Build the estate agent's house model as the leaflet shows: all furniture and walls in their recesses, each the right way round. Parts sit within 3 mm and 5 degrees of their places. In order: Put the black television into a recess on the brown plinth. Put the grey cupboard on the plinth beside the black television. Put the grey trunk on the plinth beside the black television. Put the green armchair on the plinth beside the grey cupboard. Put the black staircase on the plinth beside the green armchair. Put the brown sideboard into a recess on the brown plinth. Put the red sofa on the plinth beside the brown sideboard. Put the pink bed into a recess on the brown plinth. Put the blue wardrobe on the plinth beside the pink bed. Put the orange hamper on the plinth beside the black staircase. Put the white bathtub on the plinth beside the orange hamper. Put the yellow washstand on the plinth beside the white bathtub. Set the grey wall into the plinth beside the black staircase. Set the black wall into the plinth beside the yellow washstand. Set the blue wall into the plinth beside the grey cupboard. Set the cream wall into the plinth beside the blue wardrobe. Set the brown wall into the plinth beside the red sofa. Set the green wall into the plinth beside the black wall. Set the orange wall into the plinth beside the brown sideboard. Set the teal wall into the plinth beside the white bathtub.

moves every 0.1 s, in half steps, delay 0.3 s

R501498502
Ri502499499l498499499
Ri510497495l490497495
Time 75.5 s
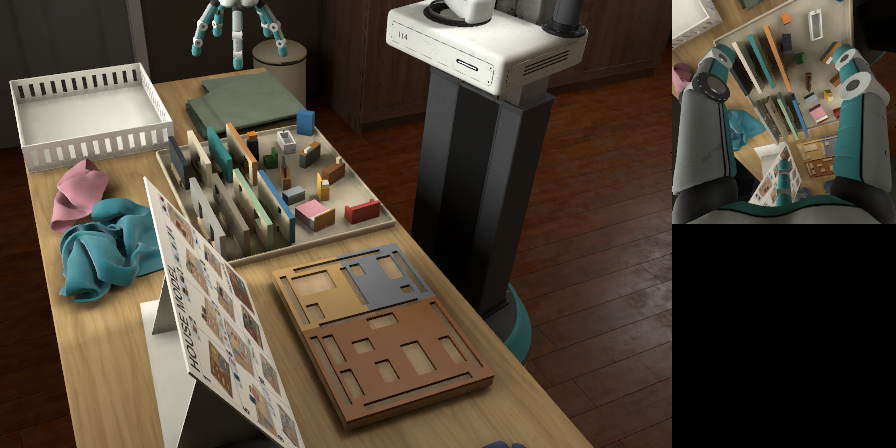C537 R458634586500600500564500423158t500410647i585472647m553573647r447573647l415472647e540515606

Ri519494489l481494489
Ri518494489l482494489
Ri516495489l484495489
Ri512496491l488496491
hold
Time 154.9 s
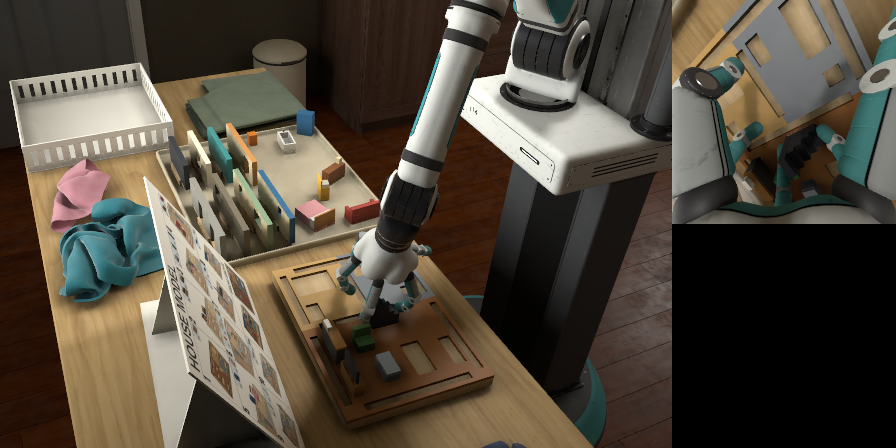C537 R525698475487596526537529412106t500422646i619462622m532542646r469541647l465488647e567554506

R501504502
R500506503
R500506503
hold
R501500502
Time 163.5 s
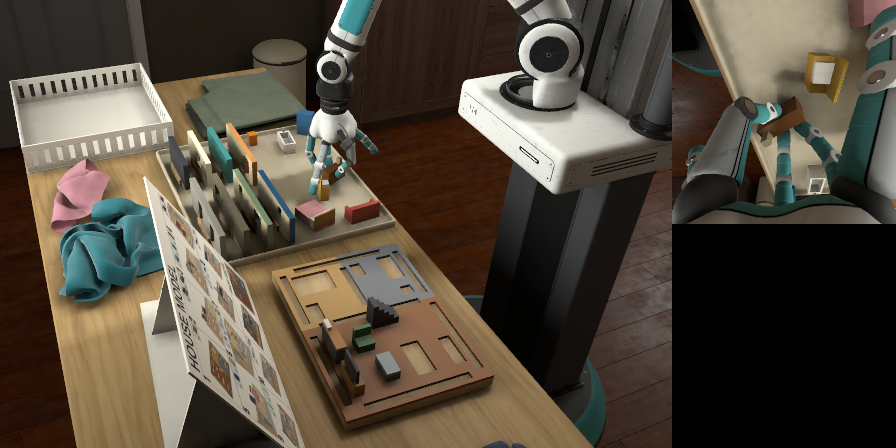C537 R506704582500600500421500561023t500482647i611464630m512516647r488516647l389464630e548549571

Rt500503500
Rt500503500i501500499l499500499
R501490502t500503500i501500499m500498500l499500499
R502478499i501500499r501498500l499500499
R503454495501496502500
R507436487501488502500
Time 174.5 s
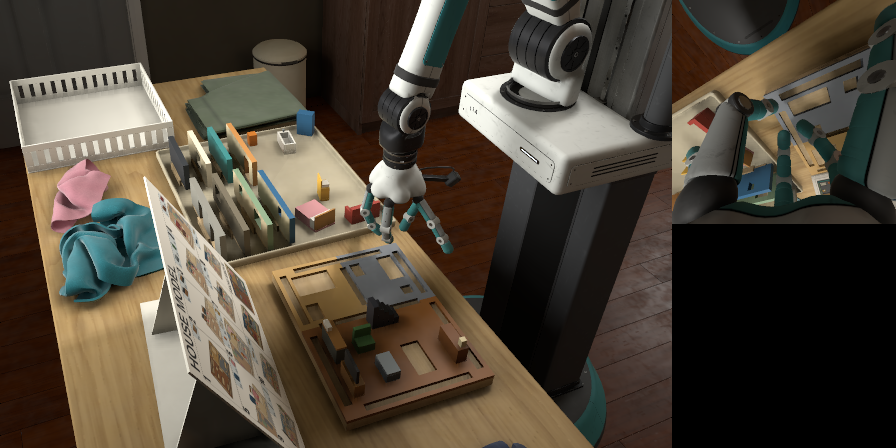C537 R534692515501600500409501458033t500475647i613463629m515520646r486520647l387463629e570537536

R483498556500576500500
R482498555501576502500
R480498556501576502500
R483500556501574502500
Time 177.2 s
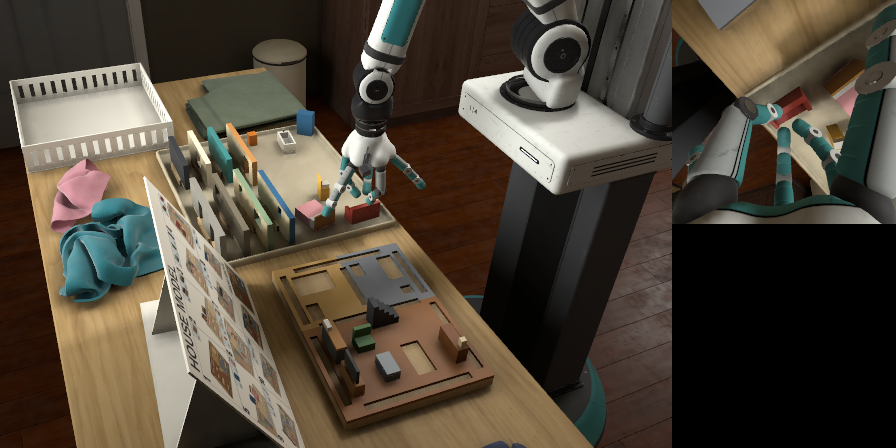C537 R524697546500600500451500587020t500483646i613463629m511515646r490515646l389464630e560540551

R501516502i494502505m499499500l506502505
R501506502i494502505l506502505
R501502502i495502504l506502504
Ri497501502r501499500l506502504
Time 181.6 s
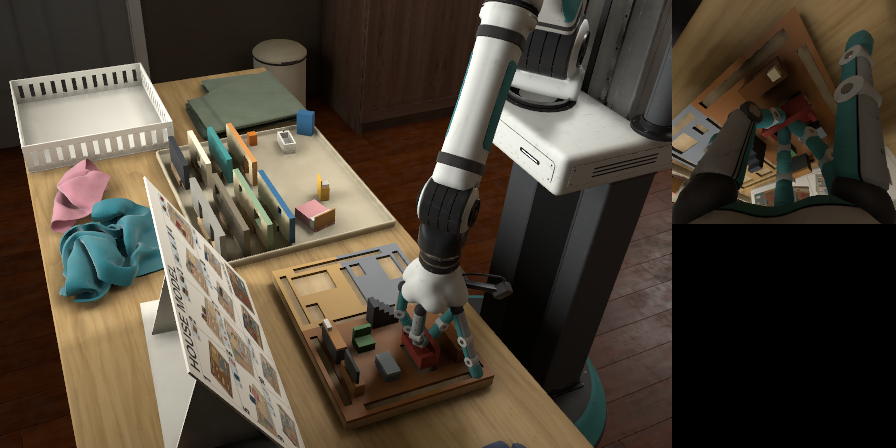C537 R545695446500600500408500462008t500489644i597469642m508511645r493510645l410471645e575552503

R502506506495500504500
R501504504
R502502503498498501500
hold
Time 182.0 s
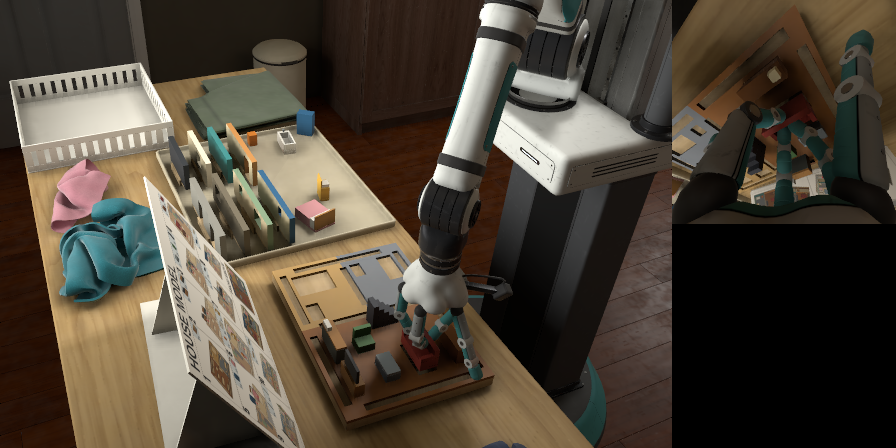C537 R545696446498600498408498462008t500489644i597469642m508511645r493510645l410471645e575552503

hold
R500496503
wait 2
R501500502
hold
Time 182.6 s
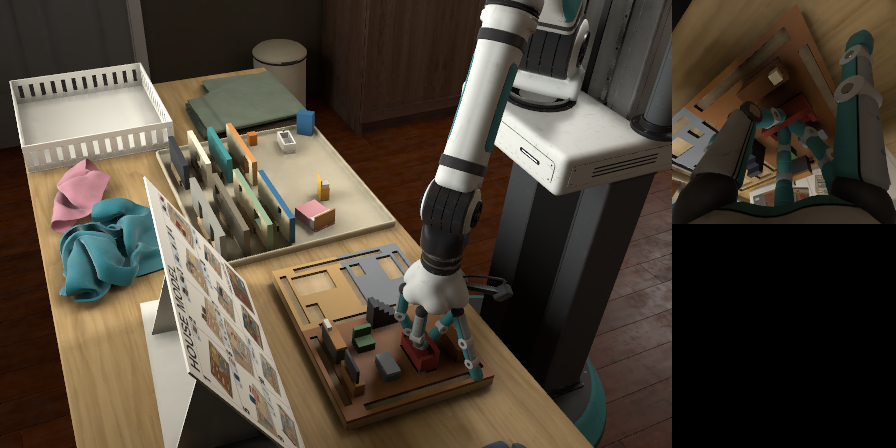C537 R545696446498600497408497461008t500489644i597469642m508511645r493510645l410471645e575552503

hold
hold
R501500502500502503500
R501502502
R501504502
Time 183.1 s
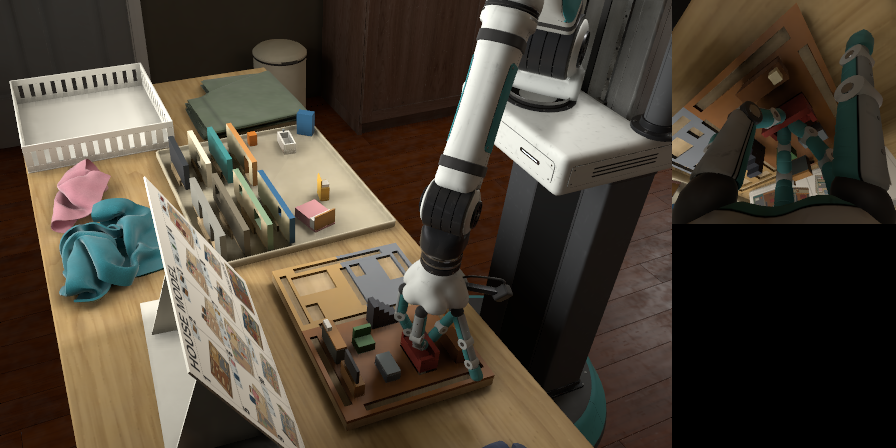C537 R545697446498600497408497461008t500489644i597469642m508511645r493510645l410471645e575552502

R501504502
R501504502
R501504502
R500504503
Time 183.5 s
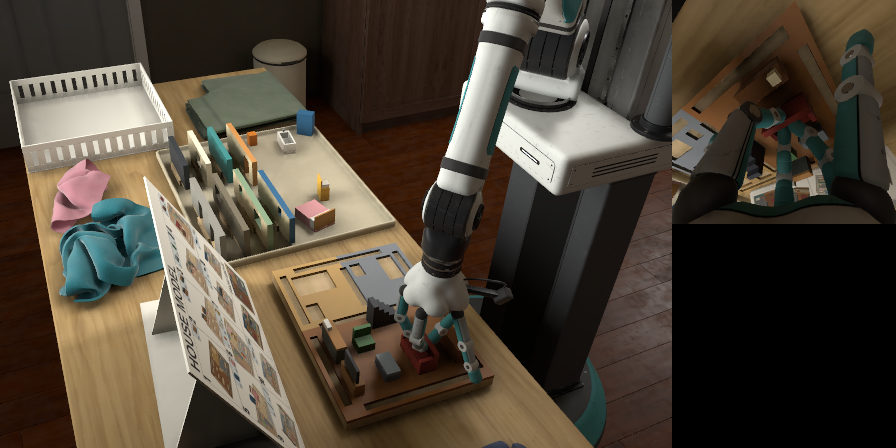C537 R545698446497600497408496462008t500489644i597469642m508511645r493510645l410471645e575553502

R501504504
hold
hold
R501502502t500504498i502499499m498497498r501496498
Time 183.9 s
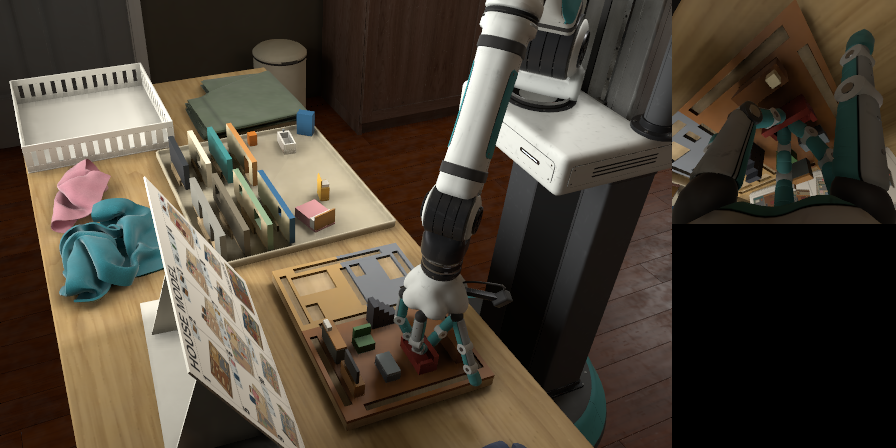C537 R545699446497600497408496462008t500490644i598468642m508511645r493510644l410471645e575554501

Rt500501499i501500500m499499499r500499499
Rt500499500m501500500r500501500
R501500504i499500501m501501500r500501500
R501498504t500499500r499501500
R501494502m501501500
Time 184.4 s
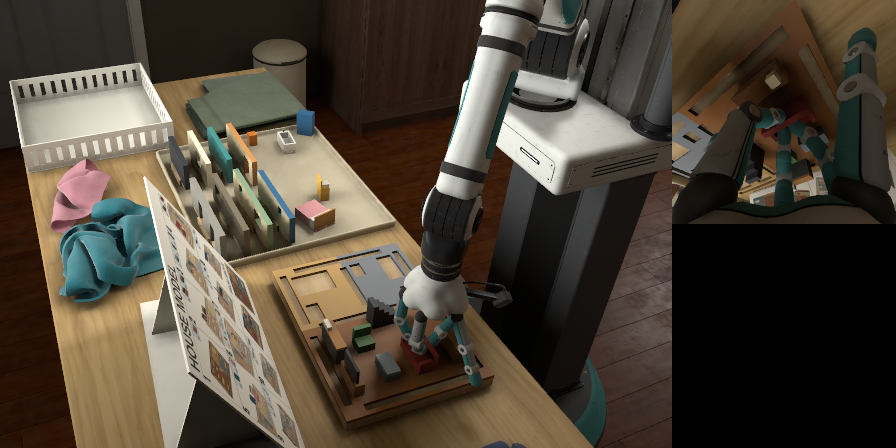C537 R545699446497600497408496462009t500489644i598468641m507511645r493511644l410471645e575554501

R501492502t500499500i502500499l498500499
R501490502
R500486503
R500482503
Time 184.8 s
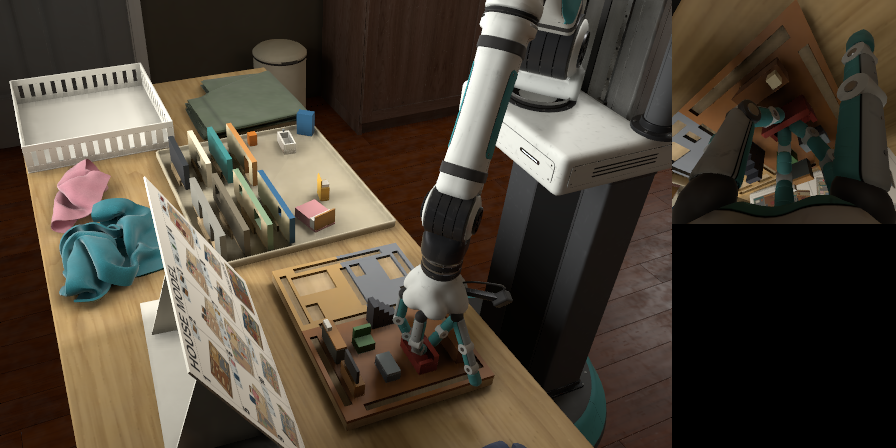C537 R545699446497600497408496462012t500487644i598468642m509512645r492512644l410471645e575553501

R501480502t500497501i506497495m501501501r499501501l489496494
R501482502t500496502i509497493r498502502l485495491
R501488502t500496502i507497494m501502502l486495491
Rm501502501r498502501l491497492
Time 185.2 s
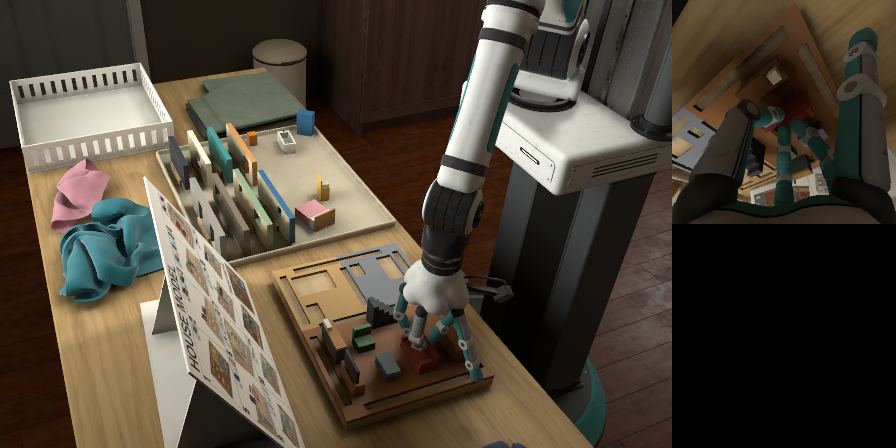C537 R545696446497600497408496462013t500486644i600468640m509513645r492512645l407470643e576552503

Rt500498501i509497492l493497494
hold
R501496504t500498500m501501500r499502500l494498494
R499488508t500495500i504499496m503504500r497504500l496499496
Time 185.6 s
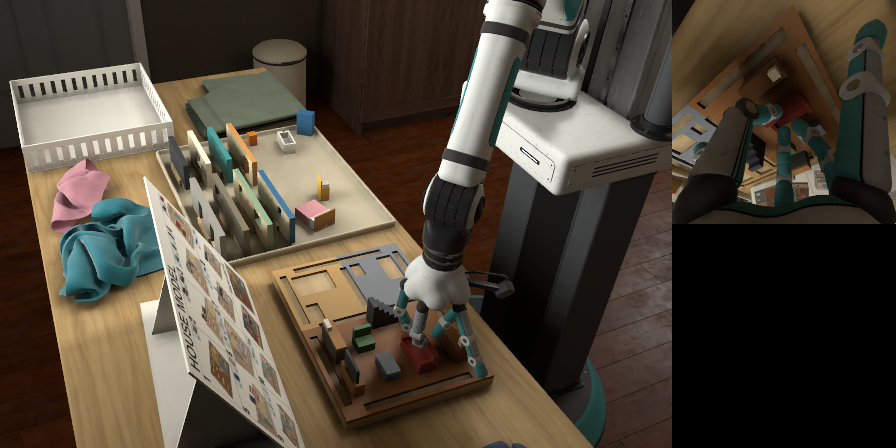C537 R545694446497600497408496462020t500482646i606465635m510515646r490514646l392465634e576551504

R497476515t500492500i503499497m505507500r495507500
R490468533499498498500t500489500i503499497m507509500r493509500l496499496
R483468556500494497500t500489500i503499497m507510500r493510500l496499496
R474480584503492498500t500489500i504499497m507510500r493510500
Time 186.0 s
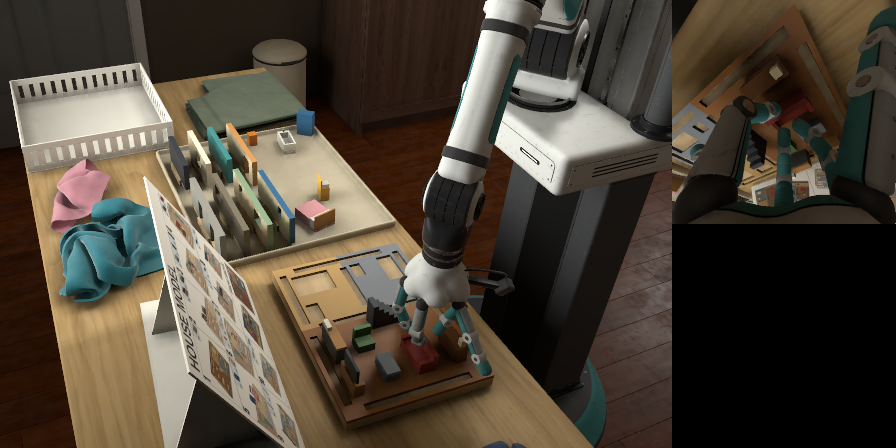C537 R545692447497600497408496462028t500478646i610464632m513518646r487518646l390464632e577549506

R466492603503492498500t500489500m507510500r493510500
R460498615502492496500t500489500i502499498m507510500r493510500
R460498620503490495500t500489500m507510500r493510500
R461498622505490496500t500489500m507509500r493509500
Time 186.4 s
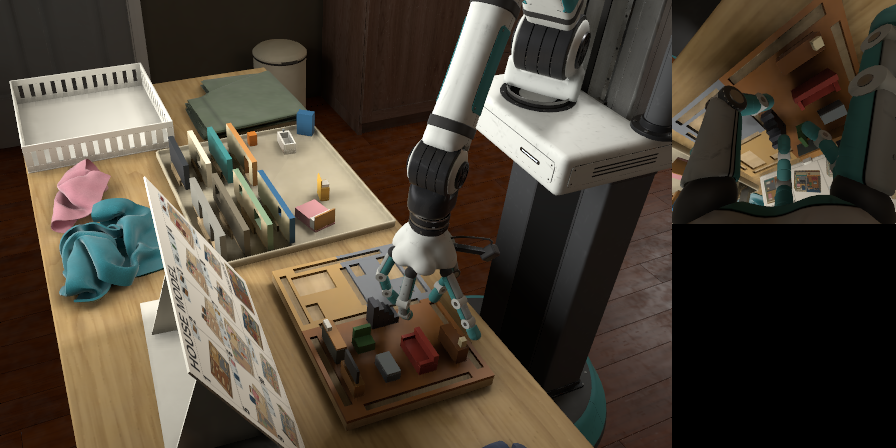C537 R539688464499600498410498457056t500464646i612464630m521529646r479529646l390464631e575543516

R461498622505490496500t500489500m507509500r493509500
R461498622505490496500t500488500m507509500r493509500
R461498622505490496500t500488500m507510500r493510500
R461498622505490496500t500489500m507510500r493510500
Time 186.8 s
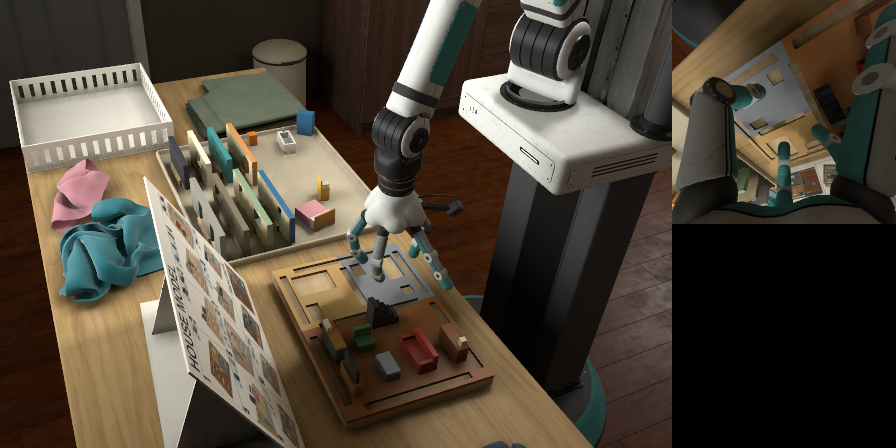C537 R530688490503600500413502450084t500450647i613463629m529540646r471540646l389464631e570540527

R459500623505490496500t500489500m507510500r493510500
R458500622506490498500t500489500m507510500r493510500
R460500620506490498500t500489500m507510500r493510500
R461500619506492498500t500489500m507509500r493509500
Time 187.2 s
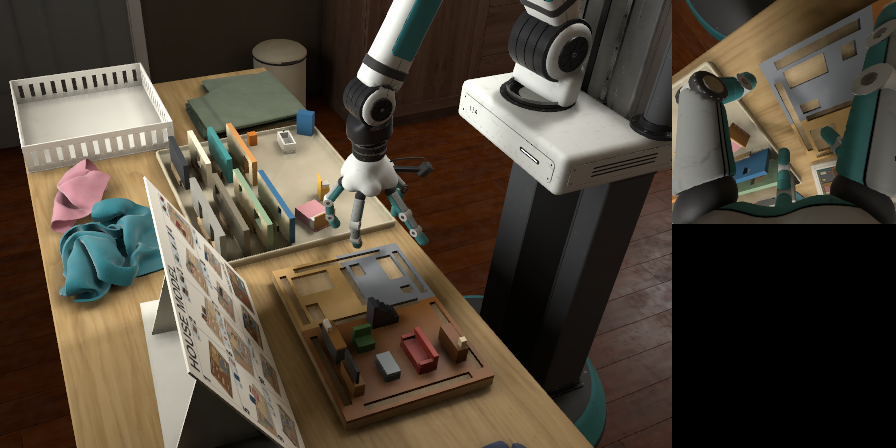C537 R521688517506600502418506444112t500435647i613463629m537552647r463552646l389464631e565538539

R464506612506492498500t500491500m506507500r495507500
R469520590506492498500
R476530567506494498500t500498500
R485526540r499501500
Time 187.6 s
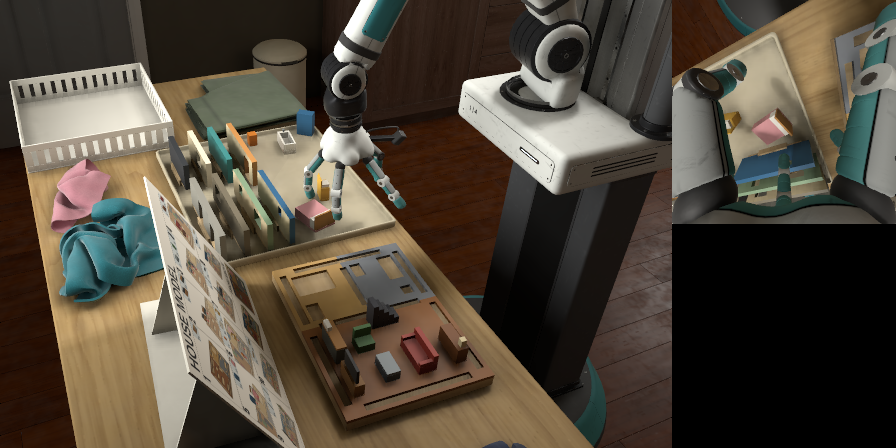C537 R512688542508600505422510438140t500422647i613463629m546563647r454563647l389464631e560539549

R495518519
R499508508
hold
R500498500
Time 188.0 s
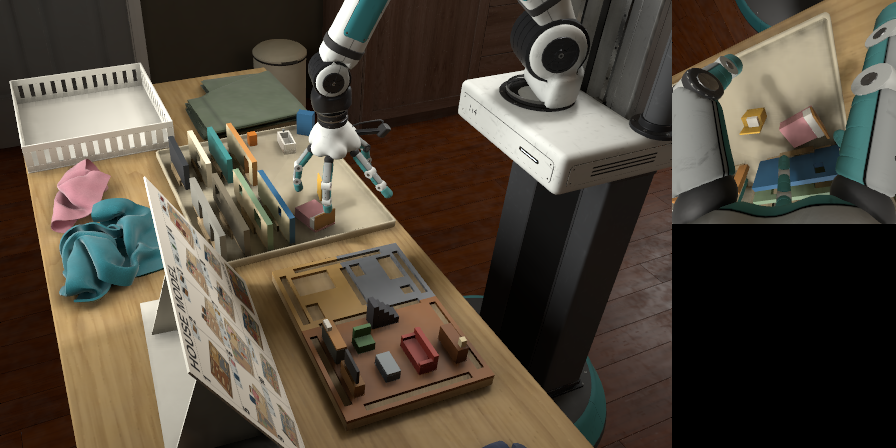C537 R509694552509599508424512437144t500420647i613463629m547565647r453565647l389464631e554543552

hold
hold
hold
R501502502
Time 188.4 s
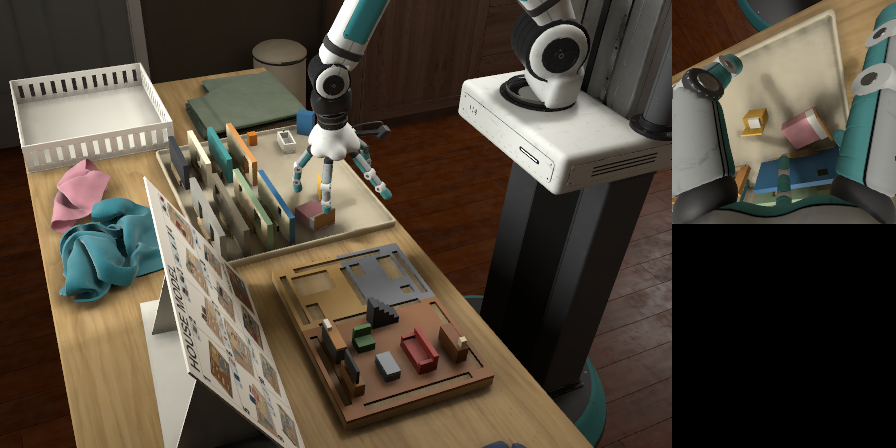C537 R509694553509599508424512437145t500420647i613463629m547565647r453565647l389464631e553543552

R501508502
R503520500
R503530500
R503534500
R501532502
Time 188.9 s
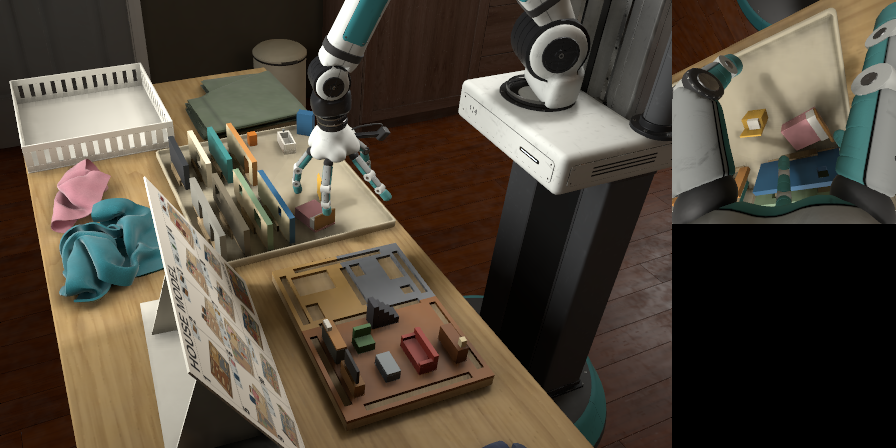C537 R509698552509599508424512437145t500420647i613463629m547565647r453565647l389464631e551545552

R501522502
R501512502
R501504502
hold
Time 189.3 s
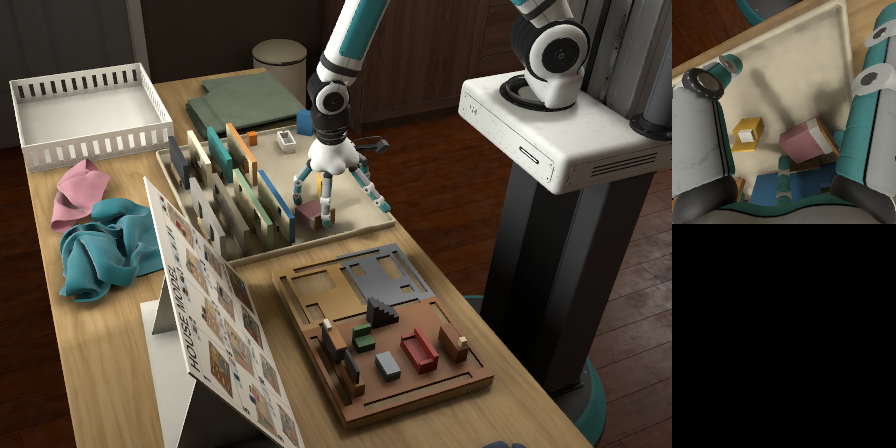C537 R509704553509599508424512437145t500420647i613463629m547565647r453565647l389464631e546549552

hold
hold
hold
R503500500
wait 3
R503498500
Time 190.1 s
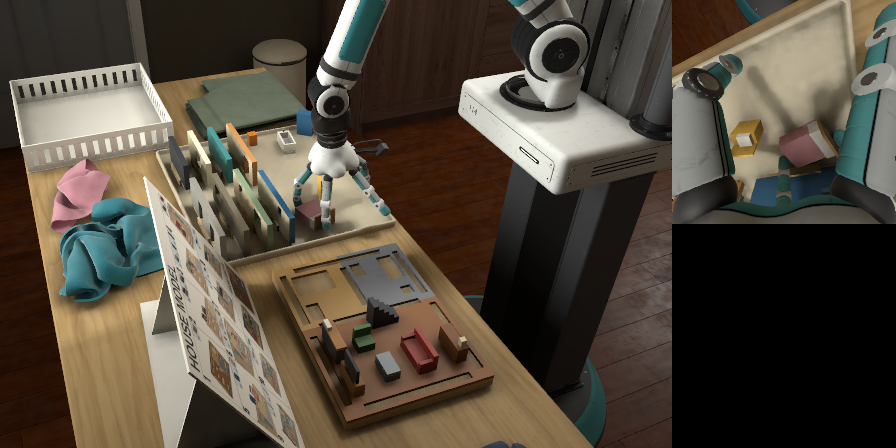C537 R509704552509599508424512437145t500420647i613463629m547565647r453565647l389464631e546549552

R504498502
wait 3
Ri502500498m496495501r504495501l498499498
hold
Rm496495501r504495501
Rm496495501r503495501
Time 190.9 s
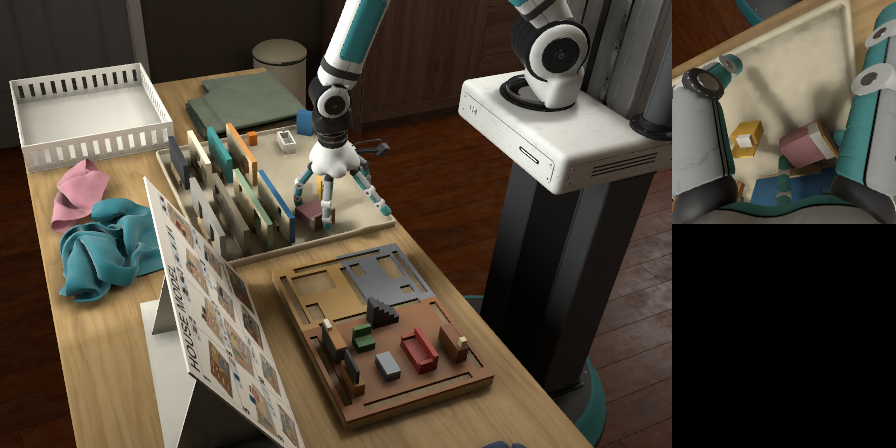C537 R509704553509599508424512437144t500420647i613463629m547564647r453565647l389464631e546549552

Rm497496501r503495501
hold
Rm498497500r504496501
Rm497497500r504496501
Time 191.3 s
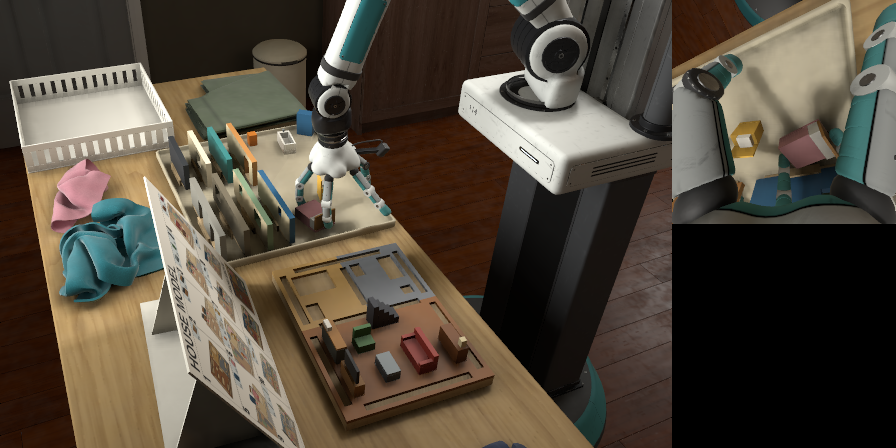C537 R509704553509599508424512437134t500420647i613464629m542558648r457559648l389464631e546549552

R503498500499498498500m497498500
Rm497500500r503498500
Rr503500500
hold
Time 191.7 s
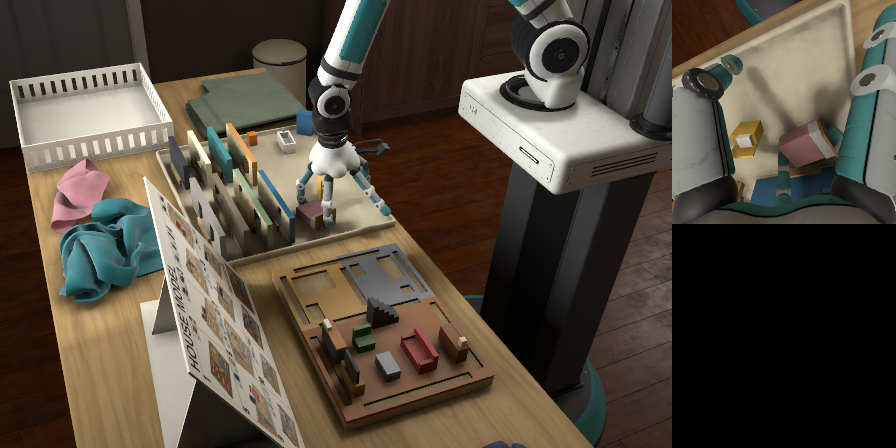C537 R509704553509599508424512436130t500420647i613464629m542555648r458555649l389464631e546549552

hold
R501490502
R500478500500502500500
R499452493498506501500
R501428482498512501500
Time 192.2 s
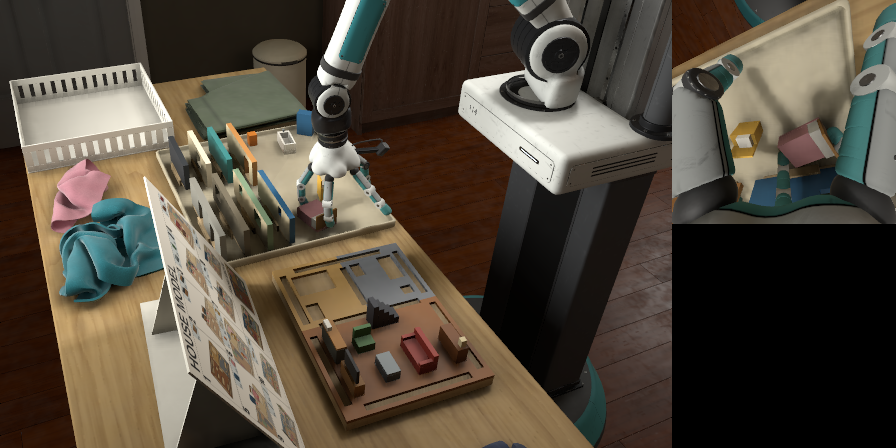C537 R510704552510599508424512436130t500420647i613464629m542556648r459555649l389464631e546549552

R500418462500528500500
R496422440502544499500
R493446417502560499500
R491472401500570500500
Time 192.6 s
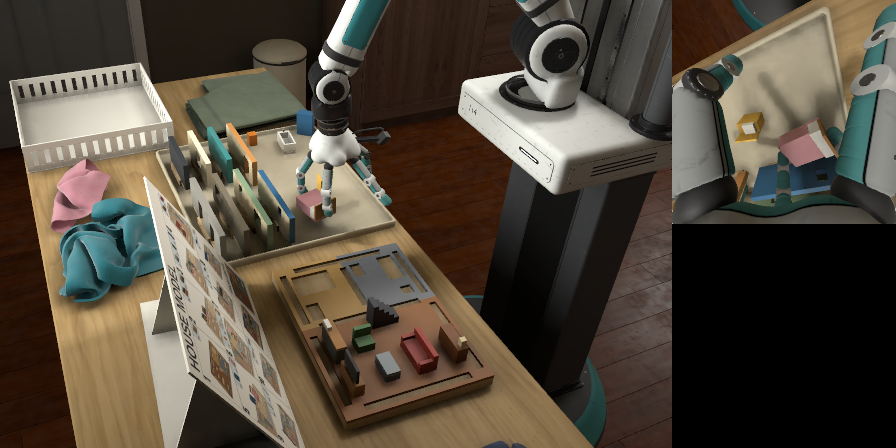C537 R509692549510599507419512442130t500420647i613464629m542556648r459555649l389464631e557541551

R490490393499576498500
R492496392497578500500
R493500391497578500500
R493500391497578500500
